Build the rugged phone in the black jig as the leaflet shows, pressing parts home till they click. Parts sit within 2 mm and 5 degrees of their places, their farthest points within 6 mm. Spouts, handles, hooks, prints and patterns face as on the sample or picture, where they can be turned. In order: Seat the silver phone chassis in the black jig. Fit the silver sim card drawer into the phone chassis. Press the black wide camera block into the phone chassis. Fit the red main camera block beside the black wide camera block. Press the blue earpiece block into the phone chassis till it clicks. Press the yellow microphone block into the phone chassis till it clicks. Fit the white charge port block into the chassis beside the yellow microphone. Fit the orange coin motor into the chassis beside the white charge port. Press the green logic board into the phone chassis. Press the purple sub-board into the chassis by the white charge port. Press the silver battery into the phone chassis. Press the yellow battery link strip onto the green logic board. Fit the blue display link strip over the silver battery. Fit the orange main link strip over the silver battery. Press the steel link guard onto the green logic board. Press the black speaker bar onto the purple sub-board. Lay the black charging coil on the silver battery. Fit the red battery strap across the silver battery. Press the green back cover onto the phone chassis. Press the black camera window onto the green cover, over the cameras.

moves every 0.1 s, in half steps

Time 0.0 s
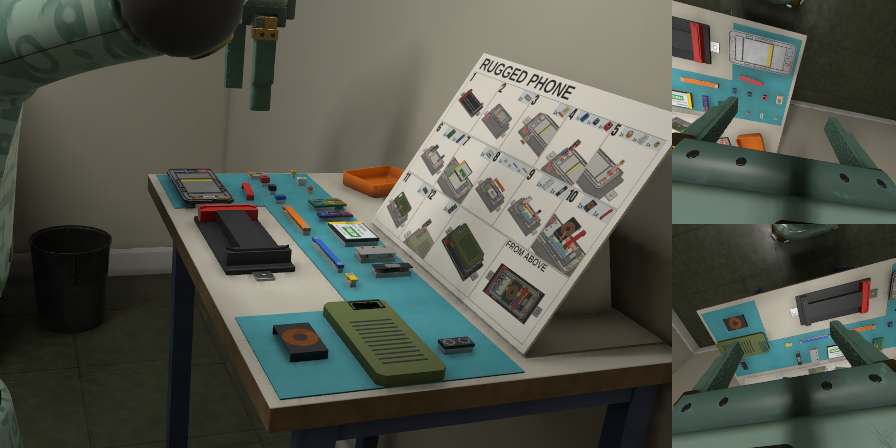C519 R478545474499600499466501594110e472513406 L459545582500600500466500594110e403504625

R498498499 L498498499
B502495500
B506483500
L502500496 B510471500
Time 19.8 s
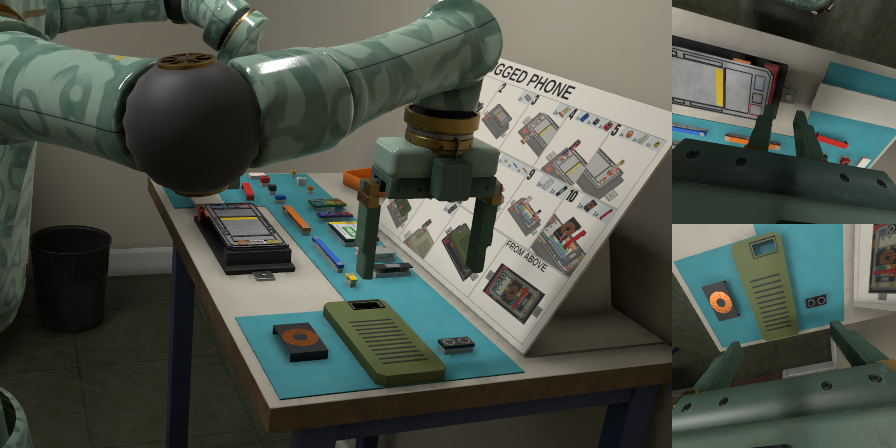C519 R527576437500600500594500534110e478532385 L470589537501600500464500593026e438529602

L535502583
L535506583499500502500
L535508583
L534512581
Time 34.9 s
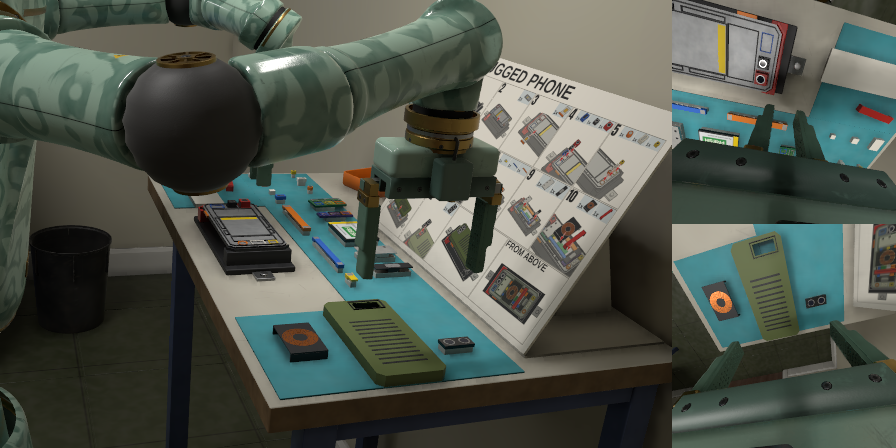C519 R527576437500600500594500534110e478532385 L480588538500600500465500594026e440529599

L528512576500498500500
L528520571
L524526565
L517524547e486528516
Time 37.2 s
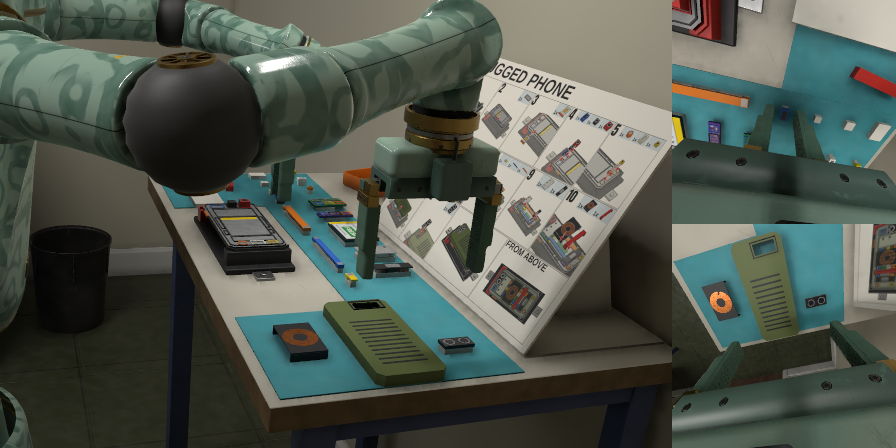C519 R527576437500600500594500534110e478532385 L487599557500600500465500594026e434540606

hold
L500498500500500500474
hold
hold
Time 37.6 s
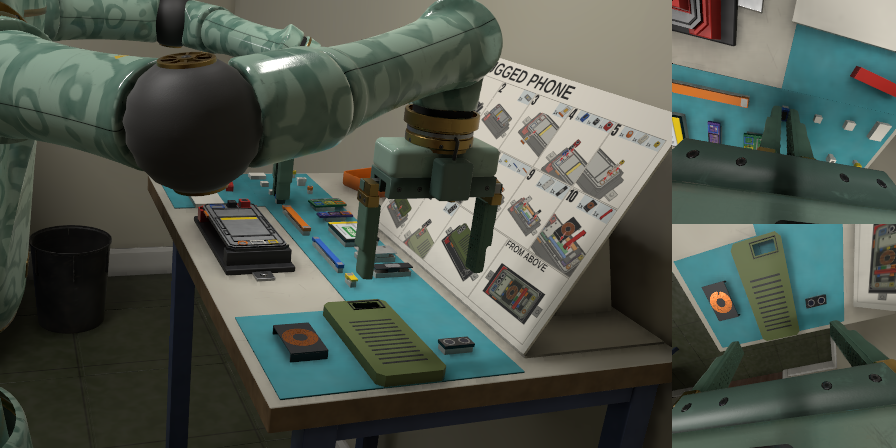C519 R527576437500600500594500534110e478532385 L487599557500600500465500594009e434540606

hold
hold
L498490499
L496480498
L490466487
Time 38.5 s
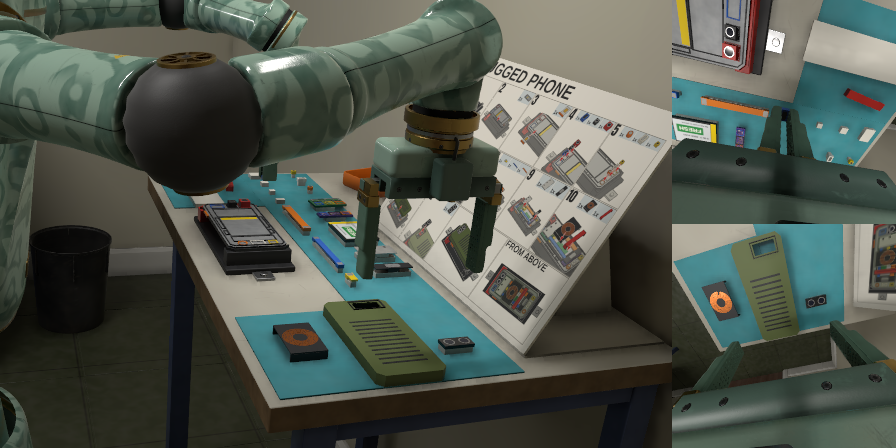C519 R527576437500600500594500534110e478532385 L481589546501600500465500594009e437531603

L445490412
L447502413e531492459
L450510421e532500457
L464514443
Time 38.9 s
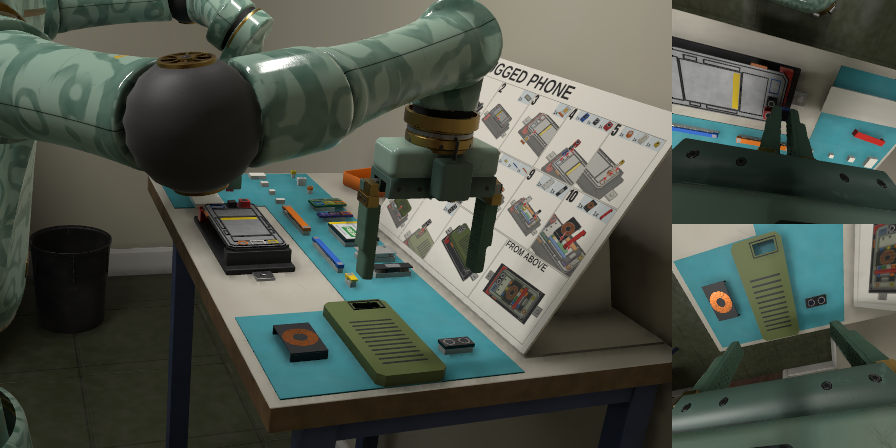C519 R527576437500600500594500534110e478532385 L471588530500600501465500594009e443528595

L480514467
L489508486
L495502496
hold
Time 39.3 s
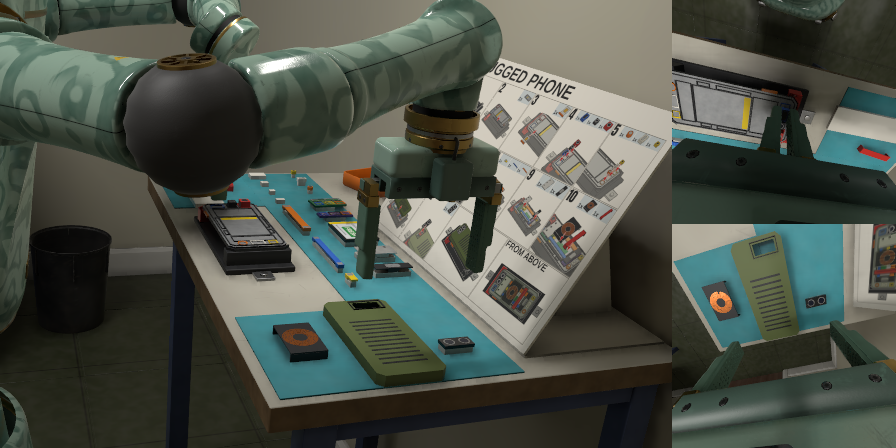C519 R527576437500600500594500534110e478532385 L467590523500600500465500594009e445528592

hold
L500506500
L499512502499500502500
L499514502
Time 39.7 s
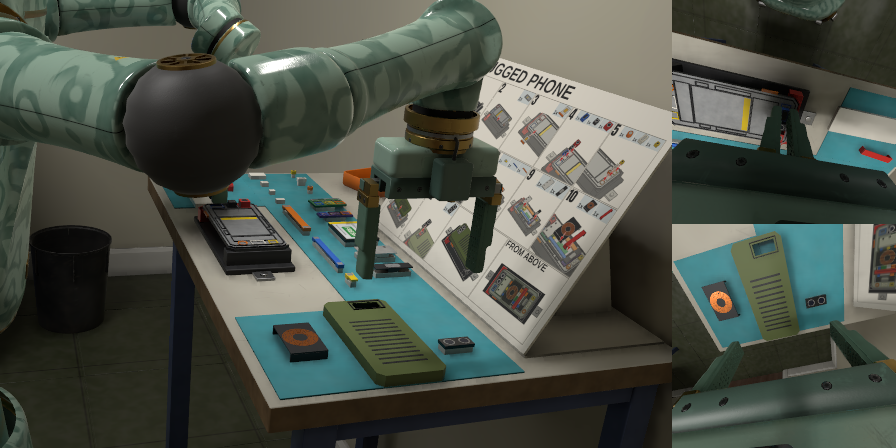C519 R527576437500600500594500534110e478532385 L467592523500600500465500594009e445530592

L500512500
L498510499
L498510499
L500516500
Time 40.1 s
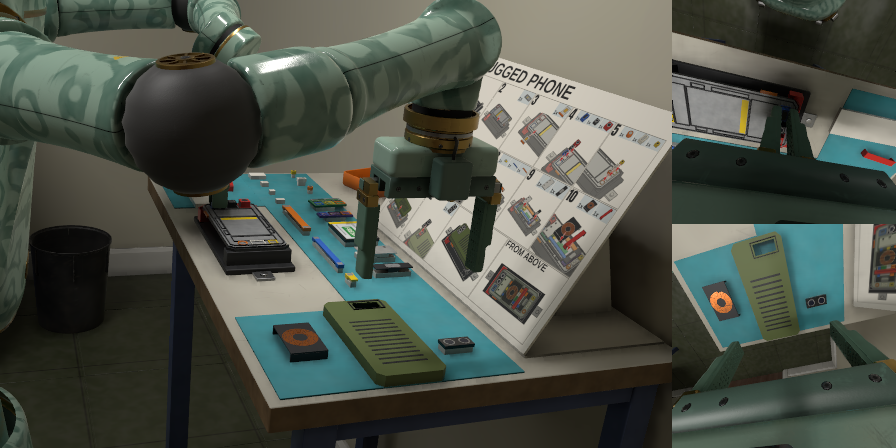C519 R527576437500600500594500534110e478532385 L467593524500600500465500594009e445531592

L500520500
L500526500
L500530500
hold
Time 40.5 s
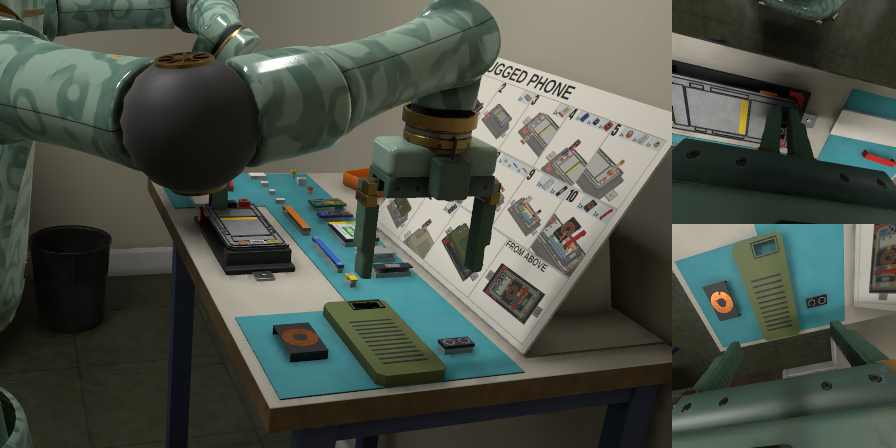C519 R526576437500600500594500534110e478532385 L467594524500600500465500594009e445531592

hold
L498514499
L498504499499500502510
L498502499500500500507
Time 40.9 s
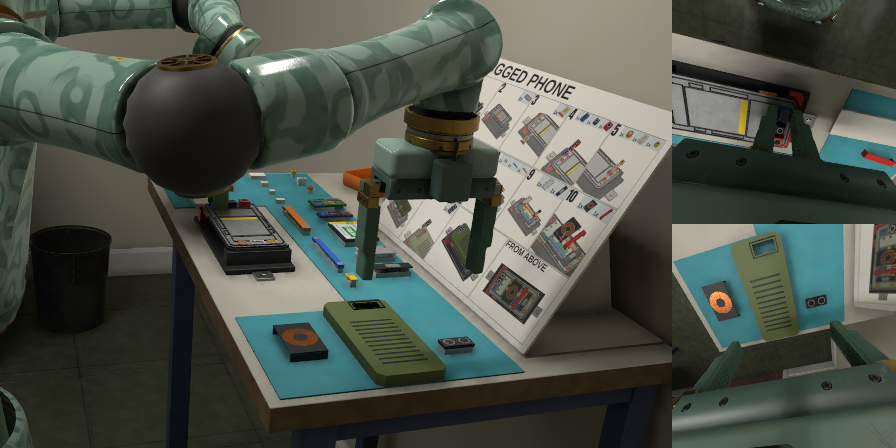C519 R527576437500600500594500534110e478532385 L467594524499600500465500594017e445531592

L498500499
L498490499
L498480499
L498484499
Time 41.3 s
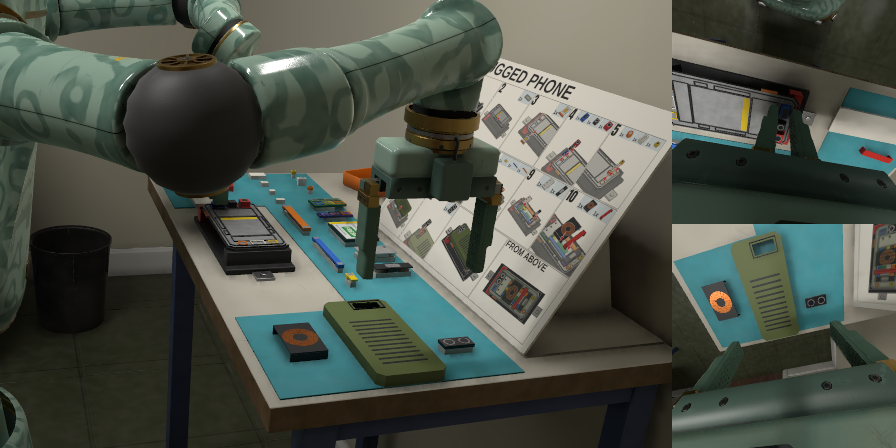C519 R527576437500600500594500534110e478532385 L467591523500600500465500594016e445529592

hold
L500498500
L500498500500500500484
hold
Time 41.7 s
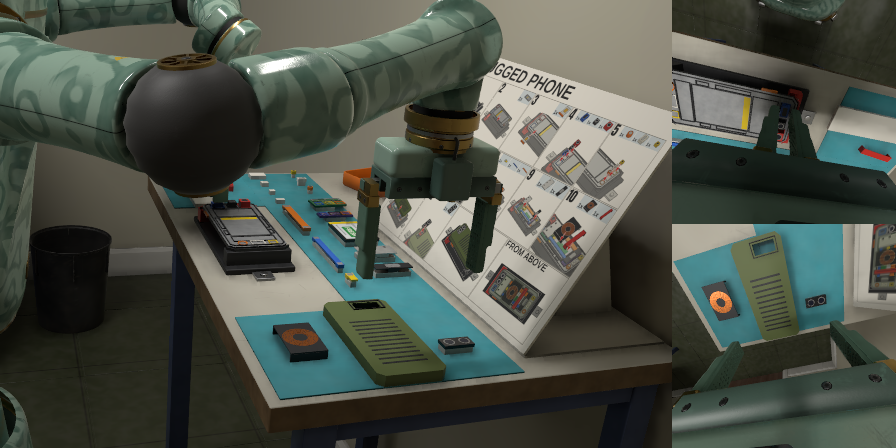C519 R527576437500600500594500534110e478532385 L467591524500600500465500594000e445528592

hold
hold
L500504500
L500508500
L498512499
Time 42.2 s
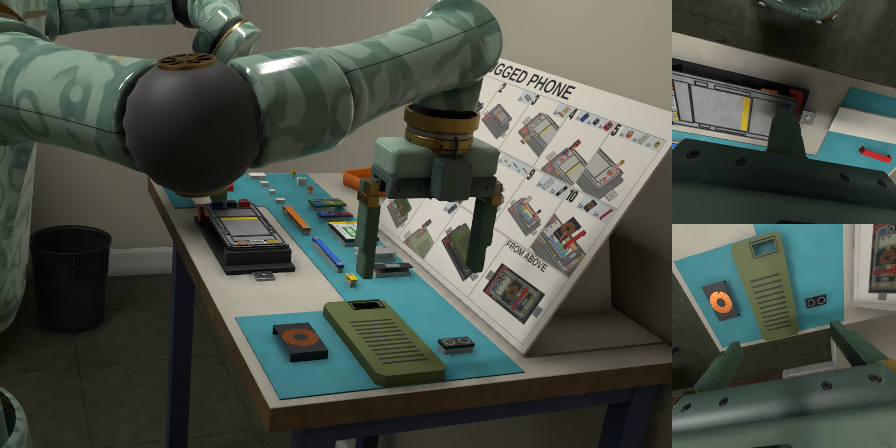C519 R527576437500600500594500534110e478532385 L467592524500600500465500594000e445529592

L498512499e500516500
L498514499e500518500
L497520501500500500500e502518501
L497524501
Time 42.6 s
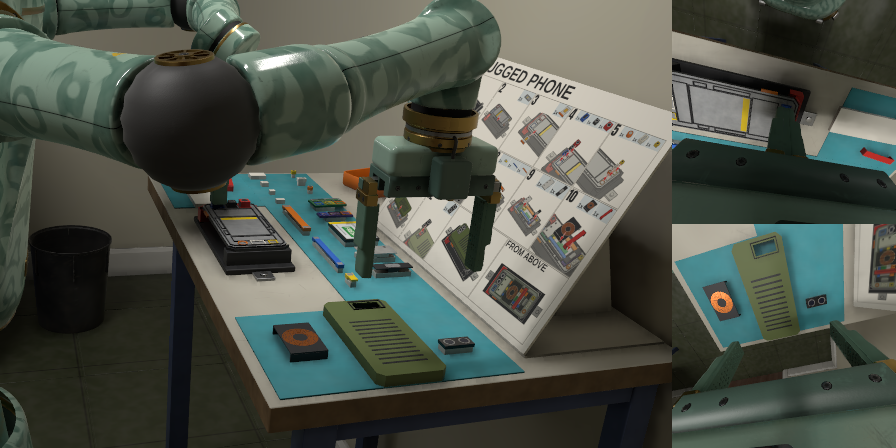C519 R527576437500600500594500534110e478532385 L467592523500600500465500594000e445530592

L497530501
L497530501
L497530501
hold
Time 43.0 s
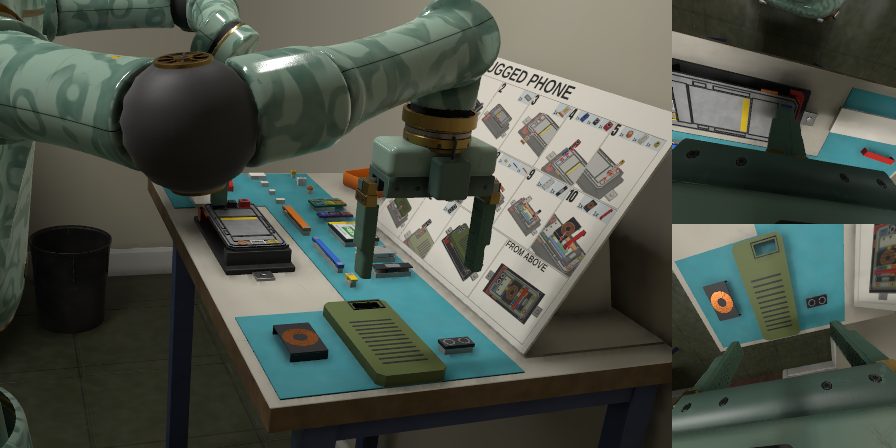C519 R526576437500600500594500534110e478532385 L467593524501600500465501594000e445531592

hold
hold
L497518501
L497502501
L497488501
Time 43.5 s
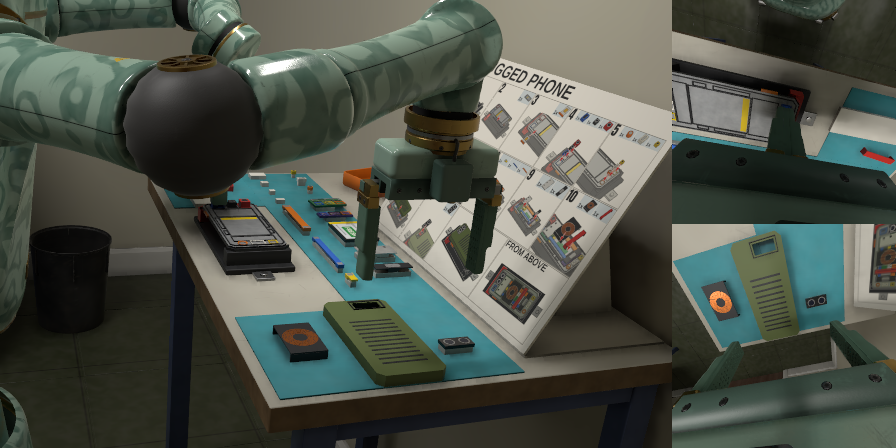C519 R527576437500600500594500534110e478532385 L467592524500600500465500594000e445530592

L498474504
L505472524
L516482548500500500524
L527490573
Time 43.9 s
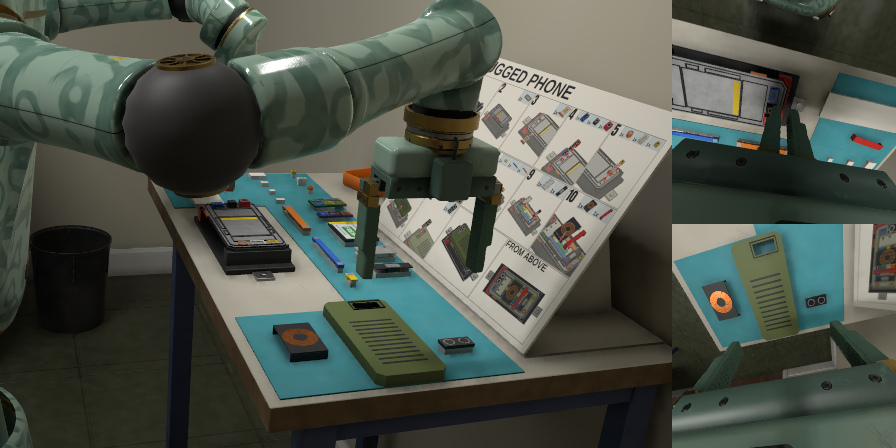C519 R527576437500600500594500534110e478532385 L469588529500600500465500594009e442527596

L530496590e459516554
L530500596e454518554
L532502597e458520545
L532502595
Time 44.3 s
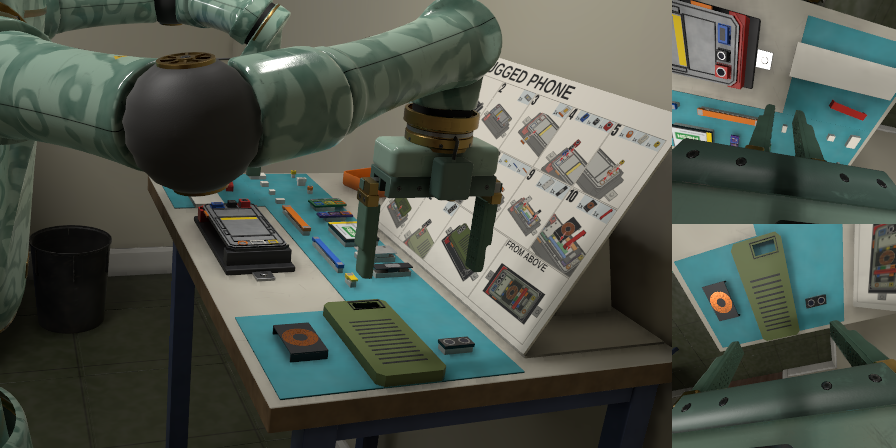C519 R527576437500600500594500534110e478532385 L476588549500600500465500594024e433531607

L532506595
L530506594
L530508594
L532510595
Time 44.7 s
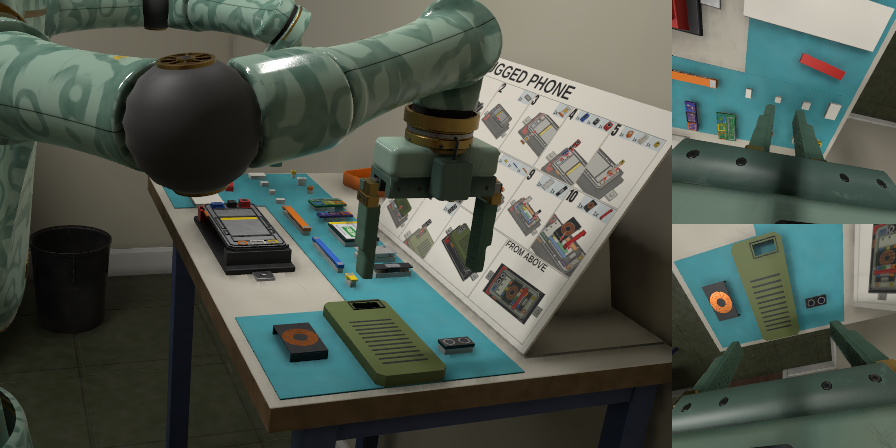C519 R527576437500600500594500534110e478532385 L483589572500600500465500594024e425534614

L533512593
L532516591
L528518585
L519518561
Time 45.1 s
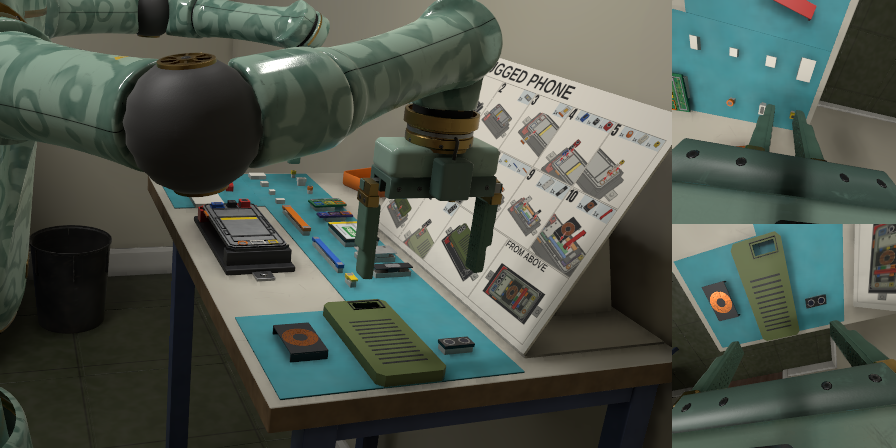C519 R527576437500600500594500534110e478532385 L490593591499600500465500594024e422538616

L511514535
L504508515
hold
hold
L501498498
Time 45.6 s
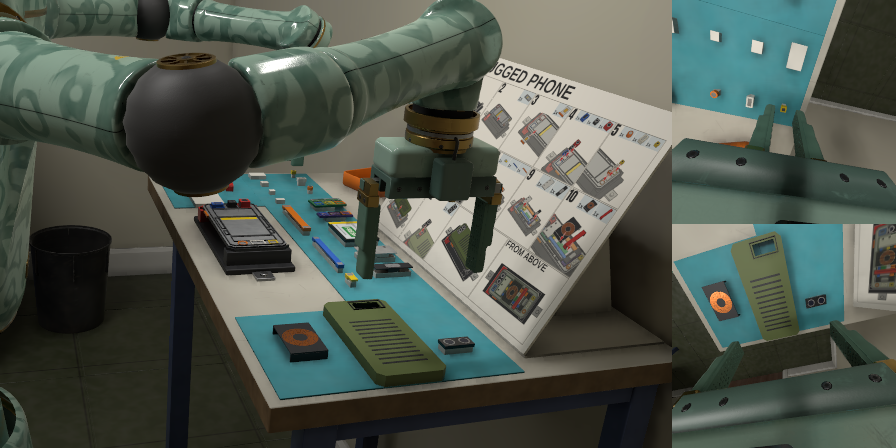C519 R527576437500600500594500534110e478532385 L491595594500600500465500594024e422539616

L501500498
L501506498
L498514499
L498516499
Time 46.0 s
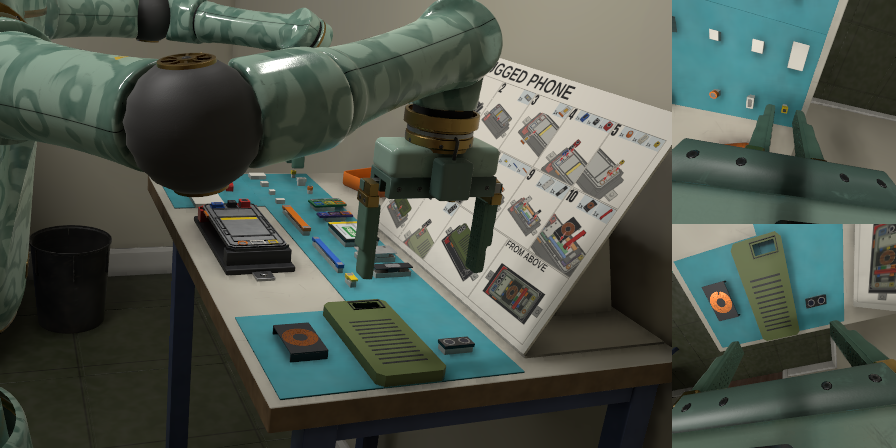C519 R527576437500600500594500534110e478532385 L491596594500600500465500594024e422540616

L498514499
L500508500
L500506500
hold
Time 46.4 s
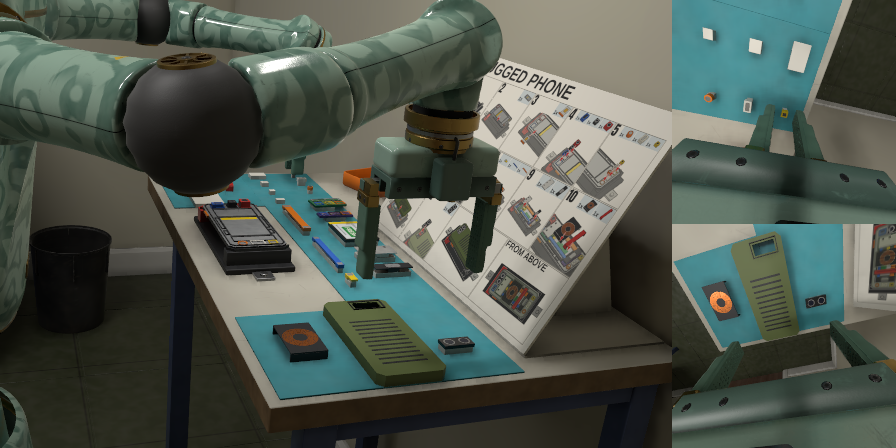C519 R527576437500600500594500534110e478532385 L491599594500600500465500594024e422541616

hold
L498498499500500500476
hold
hold
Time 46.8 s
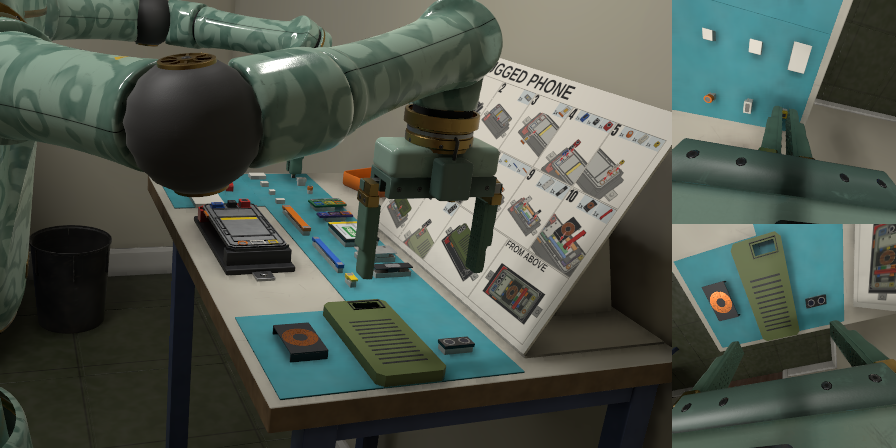C519 R527576437500600500594500534110e478532385 L491599594500600500465500594007e422542616

hold
hold
L500490500
L499480497
L499472478
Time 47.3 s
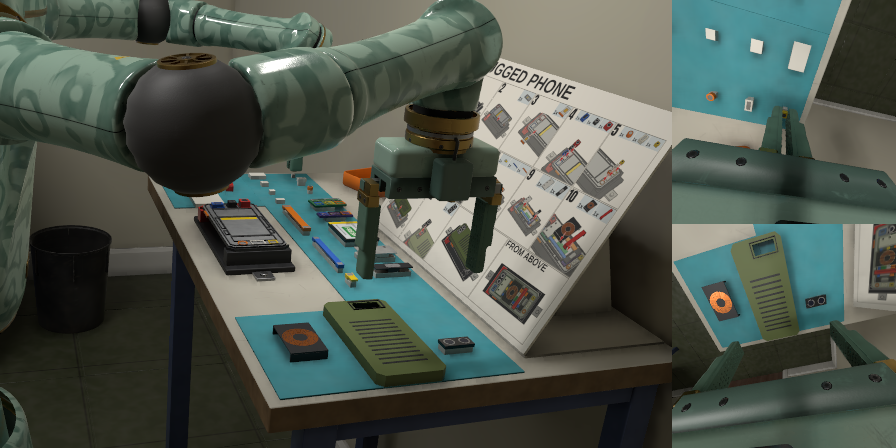C519 R527576437500600500594500534110e478532385 L491597594500600500465500594007e422541616

L497466453
L496466426
L496472406
L497480398
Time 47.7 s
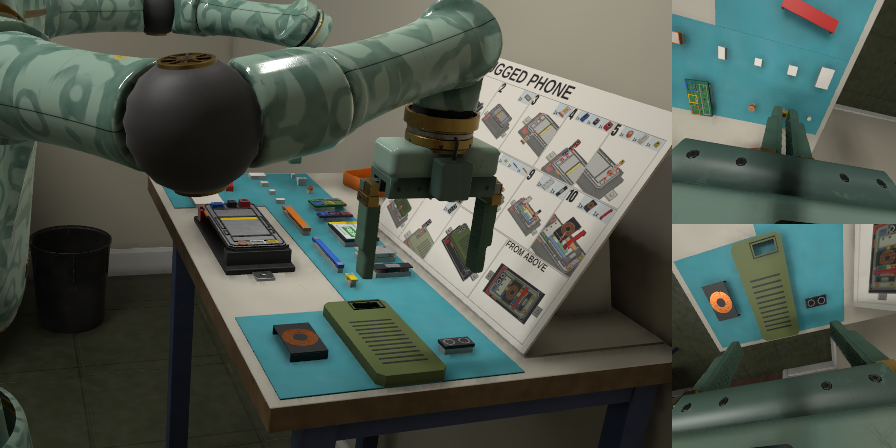C519 R527576437500600500594500534110e478532385 L491590579500600501465499594007e427536613

L497484394
L497488394
L495490393
L497492394
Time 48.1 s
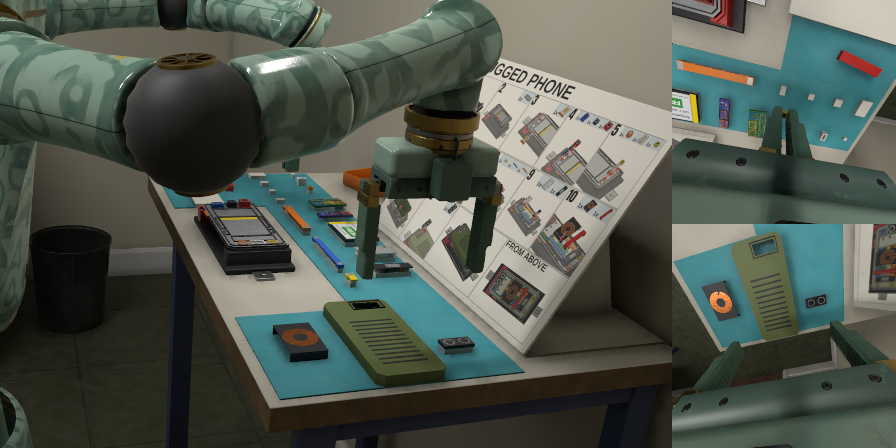C519 R527576437500600500594500534110e478532385 L490588556500600501464499593007e436532604

L497494394e547496442
L497496394
L495498393
L496500395
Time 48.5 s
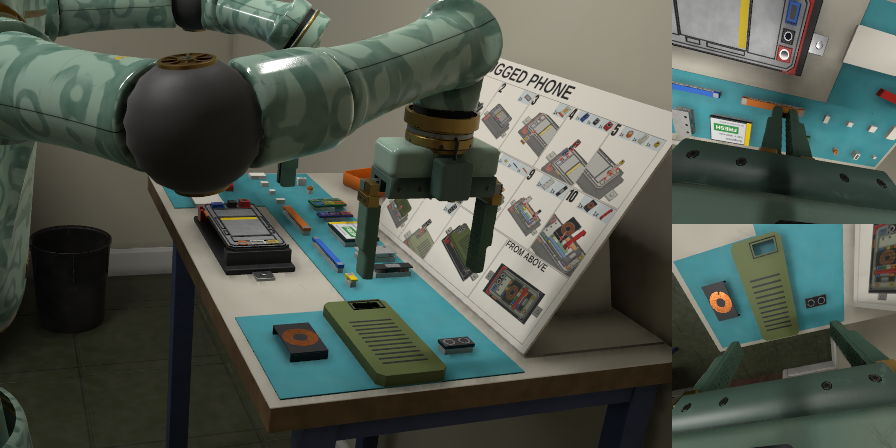C519 R527576437500600500594500534110e478532385 L490587533500600501465499594007e446530591

L496500395
L497502394
L497504394
L495508397e525508415
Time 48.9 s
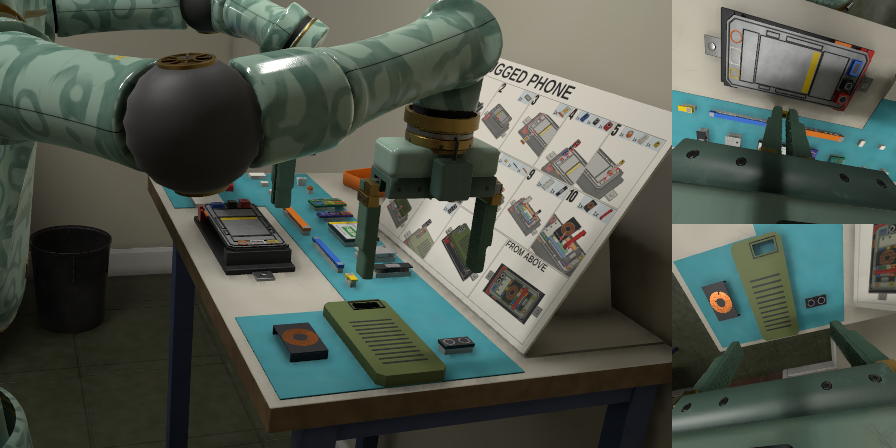C519 R527576437500600500594500534110e478532385 L489588510500600501465499593007e454528573

L496510406e518510419
L498510431e511510439
L499510458
L499506482
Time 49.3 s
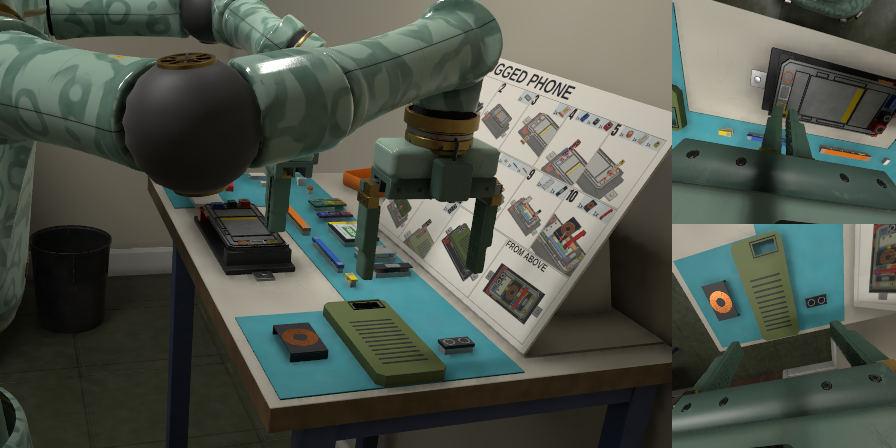C519 R527576437500600500594500534110e478532385 L489590495500600500465500594007e457530559

hold
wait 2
L500498500
hold
L498502499
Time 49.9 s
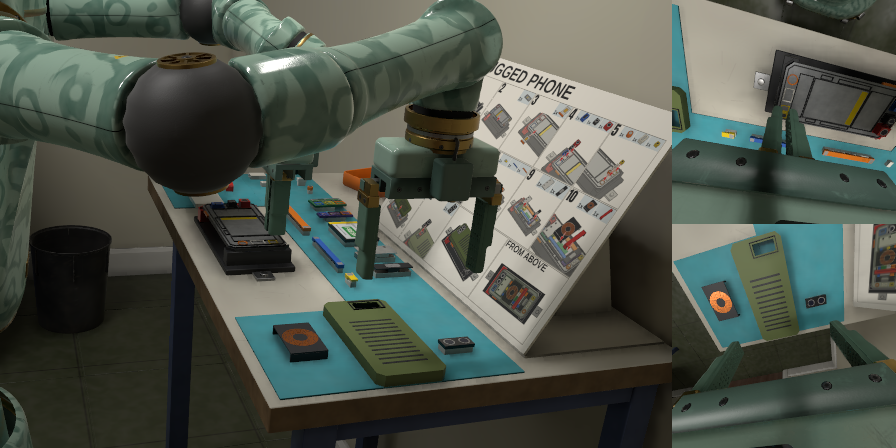C519 R527576437500600500594500534110e478532385 L489590494500600500465500594007e457530559

L497510501500502500500
L499514502
L500512500
L500510500
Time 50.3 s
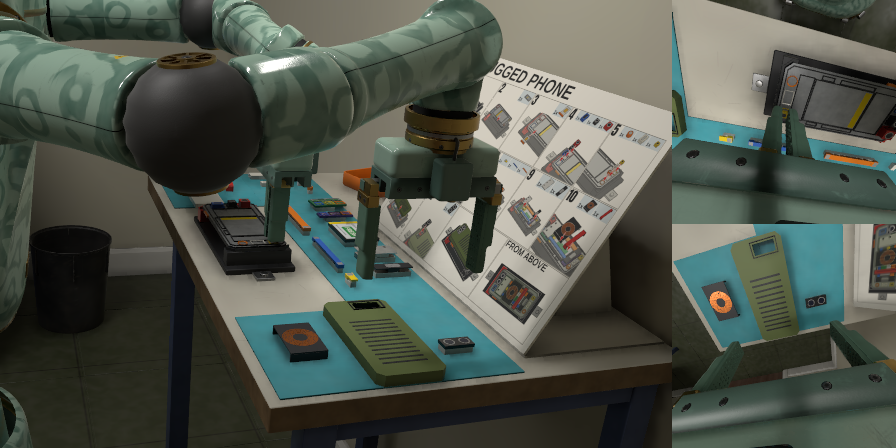C519 R527576437500600500594500534110e478532385 L489593494500600500465500594007e457532559

L500510500
L500514500
L500518500
L500524500
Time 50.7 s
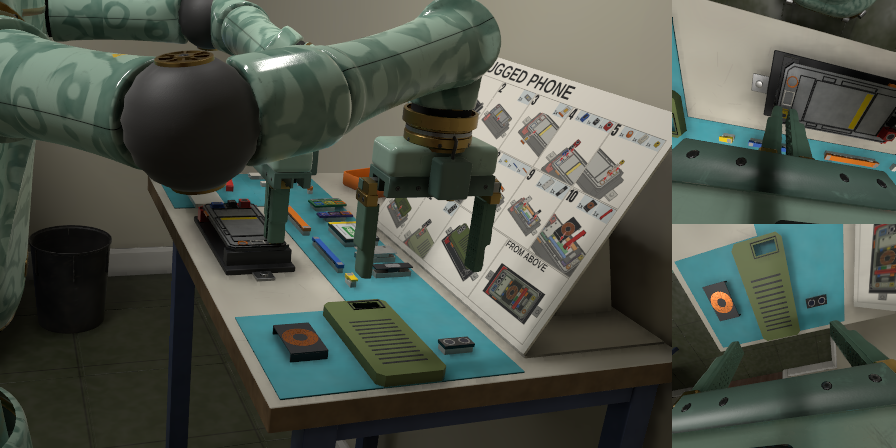C519 R527576437500600500594500534110e478532385 L489593494500600500466500594007e457532559

L500528500
L500530500
hold
hold
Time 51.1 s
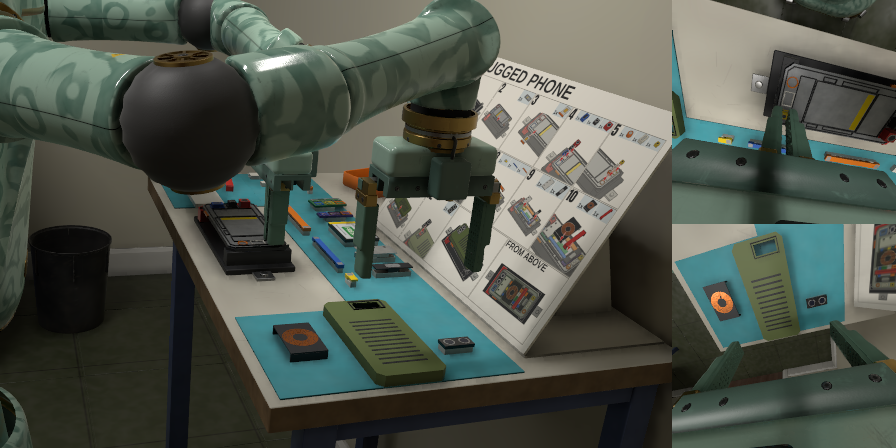C519 R526576437500600500594500534110e478532385 L489594494500600500465500594007e457533559

L500514500
L500504500500500500510
L500502500500500500507
hold
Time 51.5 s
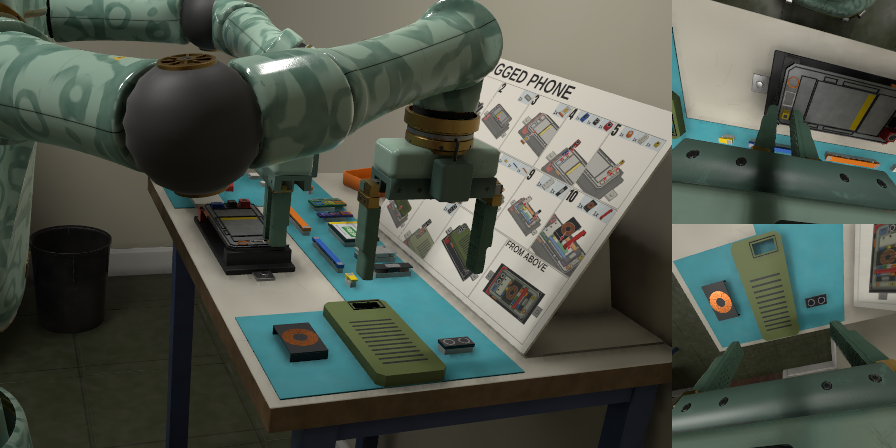C519 R527576437500600500594500534110e478532385 L489594494500600500466500594014e457533558

hold
L498500499
L498490499
L497480501500498500500
L497482501
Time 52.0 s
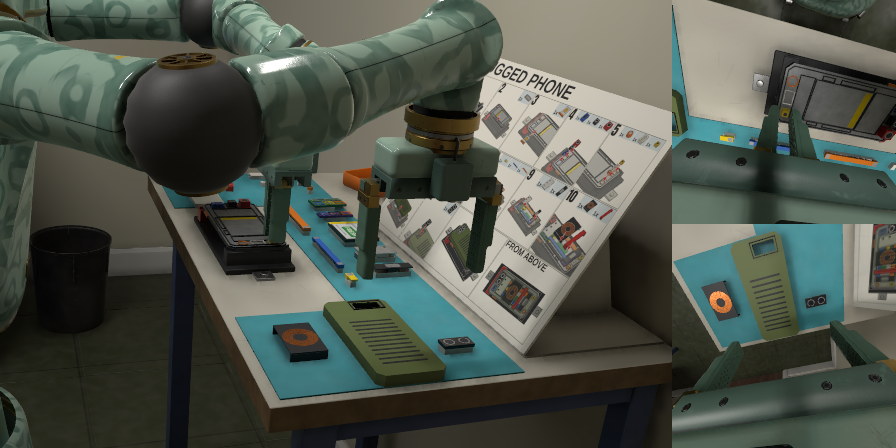C519 R527576437500600500594500534110e478532385 L489592494500600500465500594014e457531559

hold
hold
L500500500500500500486
hold
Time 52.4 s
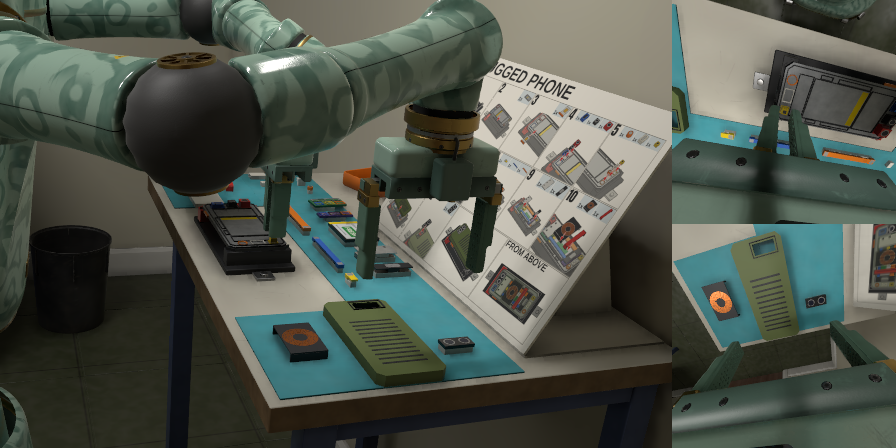C519 R527576437500600500594500534110e478532385 L489591494500600500465500594014e457530559

hold
hold
L498500499
L498504499
L498510499
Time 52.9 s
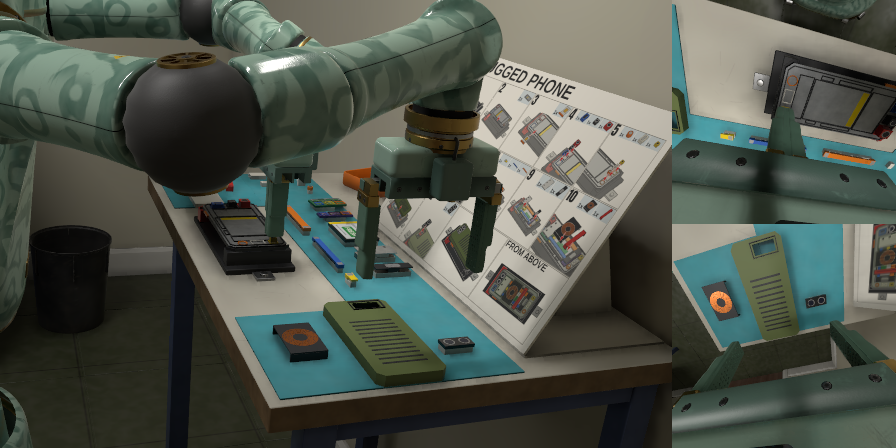C519 R527576437500600500594500534110e478532385 L489592494500600500465500594000e457531559

L500514500
L500512500
L500516500
L499522502
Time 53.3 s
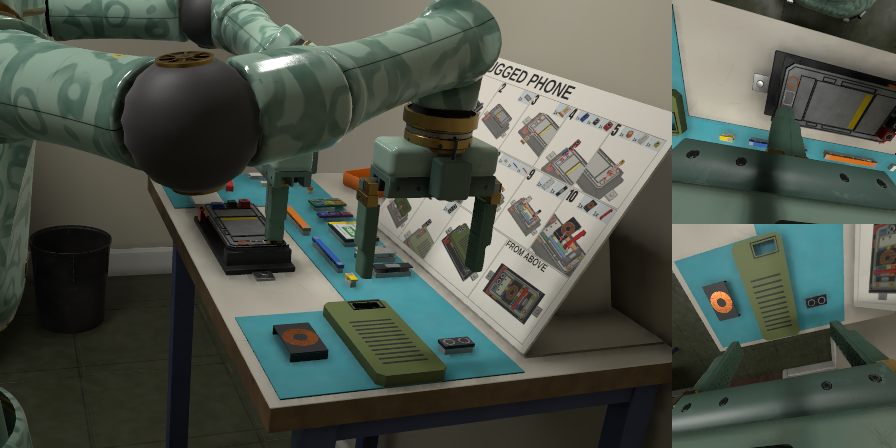C519 R527576437500600500594500534110e478532385 L489593494501600500465500594000e457532558

L499526502
L499530502
hold
hold
L499516502
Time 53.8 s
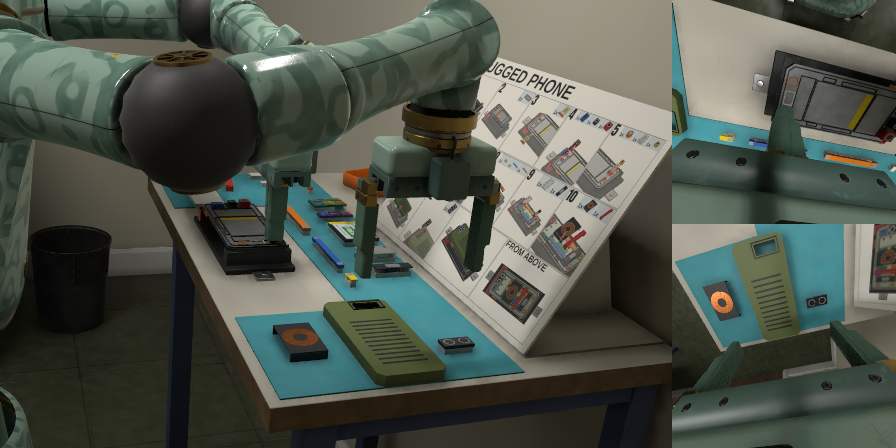C519 R526576437500600500594500534110e478532385 L489593494501600500465501594000e457532559

L499502502
L499486502
L499474506
L499472526
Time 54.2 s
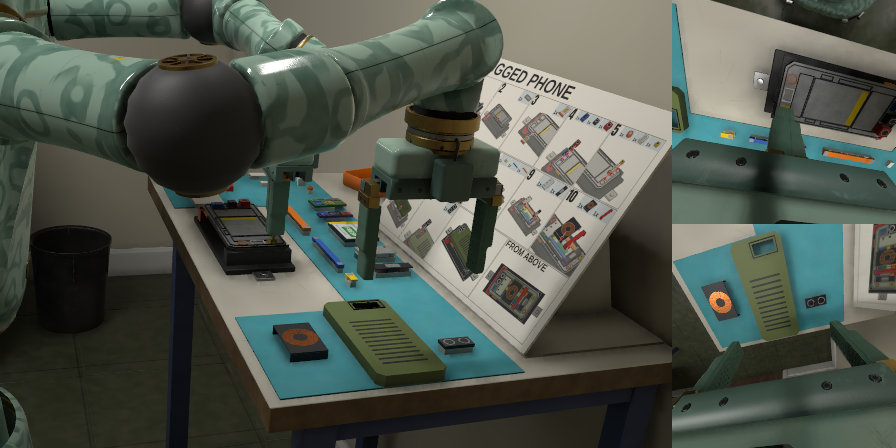C519 R527576437500600500594500534110e478532385 L489590494500600500465500594000e457530559

L503482554500500500525
L506492581e486500570
L507496599e481508583
L506498605e475508585
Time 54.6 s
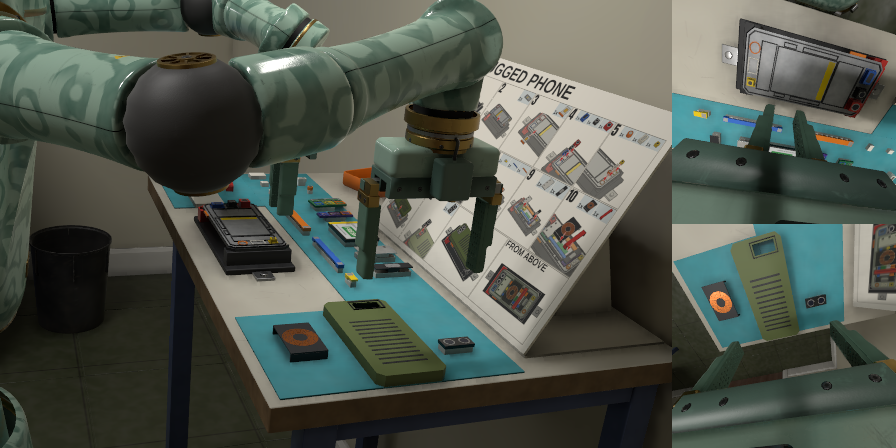C519 R527576437500600500594500534110e478532385 L490588510500600500465500594025e454529573

L506500605e471508581
L508502606e466506577
L508502606e464510572
L506504605
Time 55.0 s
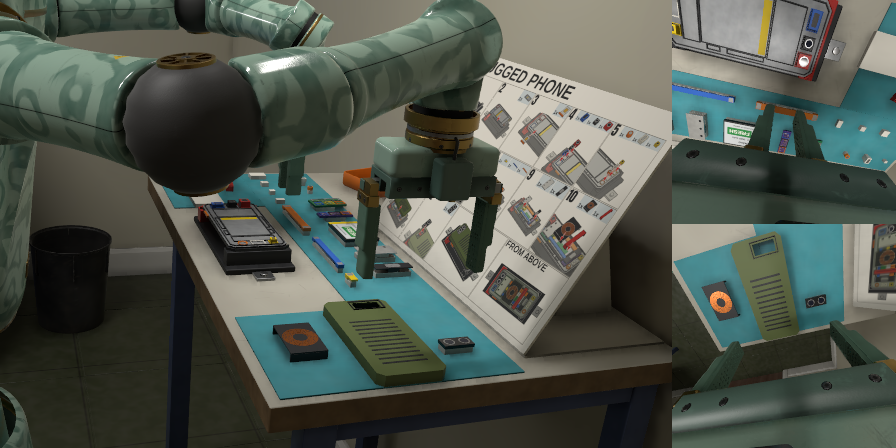C519 R527576437500600500594500534110e478532385 L491588533500600500465500594025e446531590

L506506605
L506506605
L506508605
L507510604
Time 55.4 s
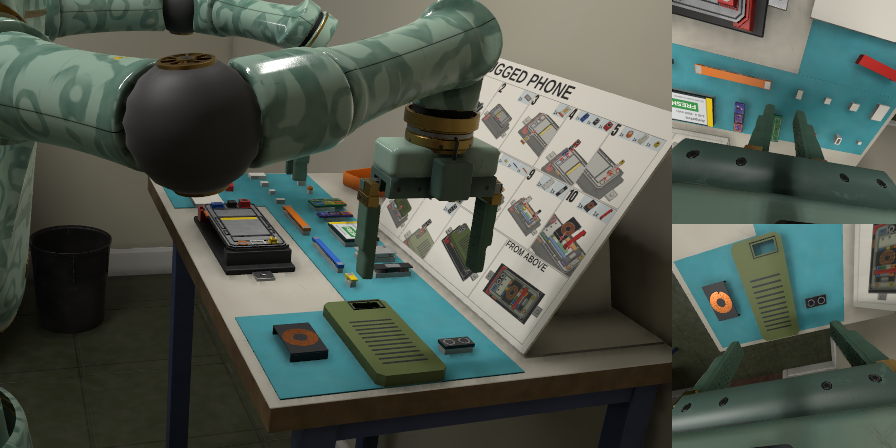C519 R527576437500600500594500534110e478532385 L493590557500600500465500594025e437534603

L507512604
L508514602
L506516595
L503516567
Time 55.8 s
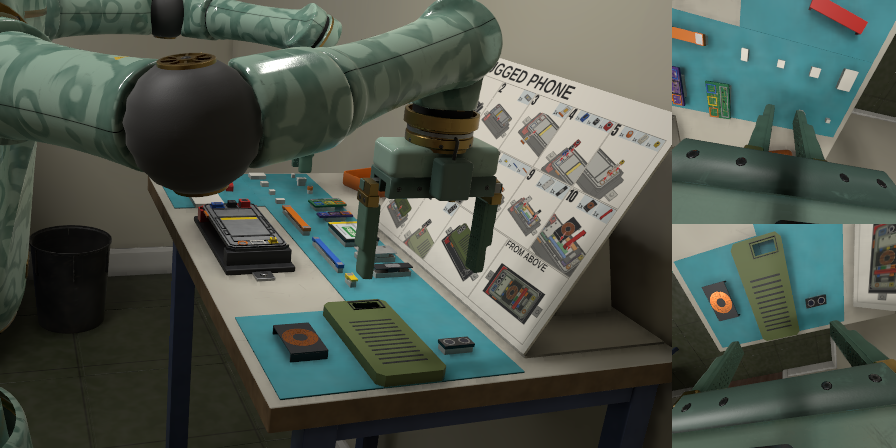C519 R527576437500600500594500534110e478532385 L494593578500600500465500594025e430537611

L502512540
L502506516
L500502504
hold
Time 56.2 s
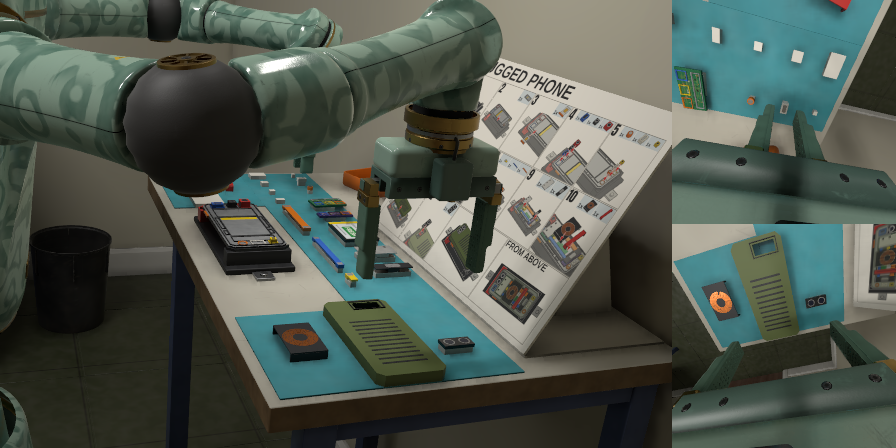C519 R527576437500600500594500534110e478532385 L495595584500600500465500594025e428539612

hold
L498508499
L498516499
L498516499
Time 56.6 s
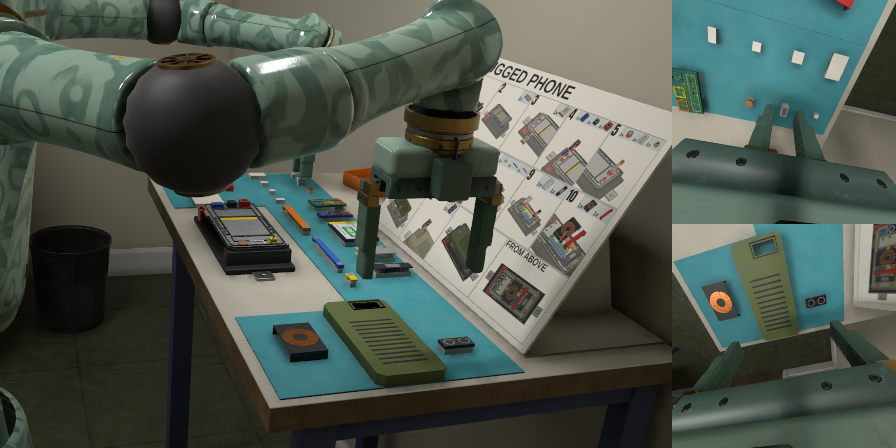C519 R527576437500600500594500534110e478532385 L495597584500600500465500594025e428540612

L500512500
L498510499
L498506499
hold
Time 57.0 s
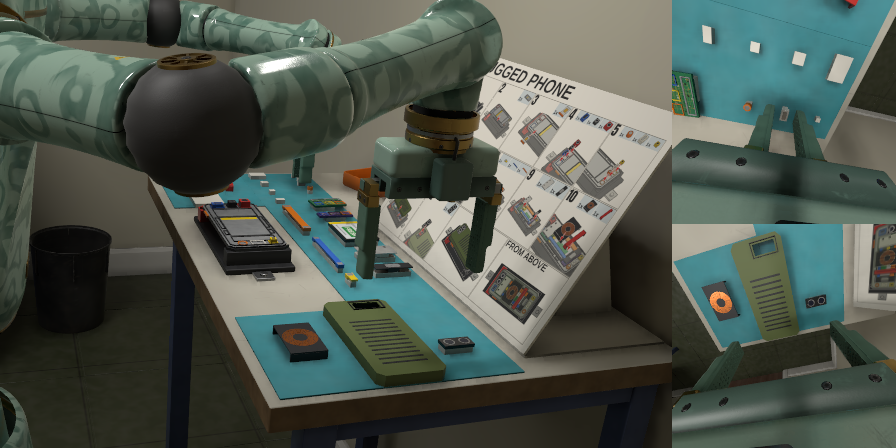C519 R527576437500600500594500534110e478532385 L495599584500600500465500594025e428541612

L500500500
L500500500500500500475
hold
hold
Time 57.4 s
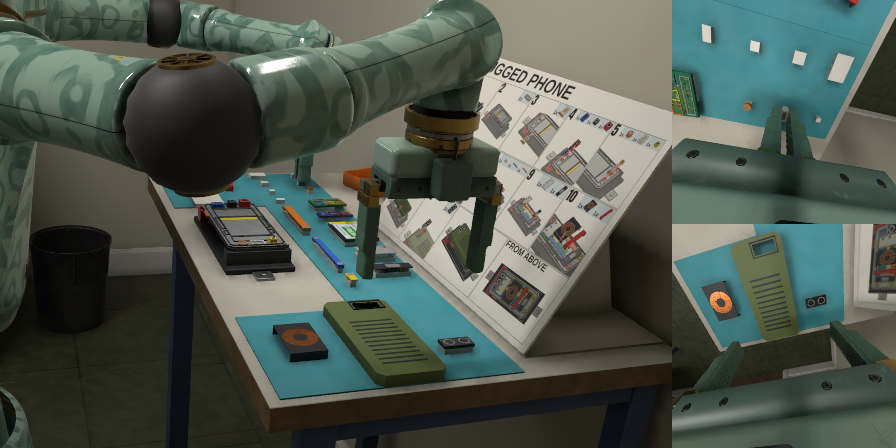C519 R527576437500600500594500534110e478532385 L495599584500600500465500594008e428541612

hold
L498494499
L498486499
L498476490
